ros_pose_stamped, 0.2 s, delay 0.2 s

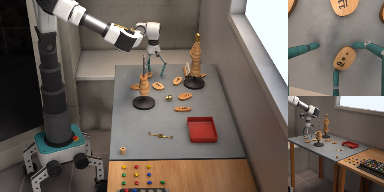R 579 -159 17, -1 1 -100, -82 57 1, 91, tips 0 -52 199, 45 26 200, -45 26 200. Base. Camera -366 -2156 1285, 34 77 -54, 91 -41 0
pose: {position: {x: 0.5792, y: -0.1591, z: 0.0172}, orientation: {x: 0.464, y: -0.886, z: -0.004, w: 0.002}}
gripper: {position: 0.0914}
thumb: {thumb_x: 0.0000, thumb_y: -0.0520, thumb_z: 0.1995}
index: {index_x: 0.0452, index_y: 0.0260, index_z: 0.1997}
middle: {middle_x: -0.0452, middle_y: 0.0261, middle_z: 0.1996}
base: {forward: 0.0000, left: 0.0000, turn_left: 0.000}

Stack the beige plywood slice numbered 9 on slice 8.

pose: {position: {x: 0.5795, y: -0.1597, z: 0.0129}, orientation: {x: 0.464, y: -0.886, z: -0.002, w: -0.001}}
gripper: {position: 0.0912}
thumb: {thumb_x: 0.0000, thumb_y: -0.0522, thumb_z: 0.1994}
index: {index_x: 0.0450, index_y: 0.0261, index_z: 0.1995}
middle: {middle_x: -0.0450, middle_y: 0.0261, middle_z: 0.1997}
base: {forward: 0.0001, left: 0.0000, turn_left: 0.000}
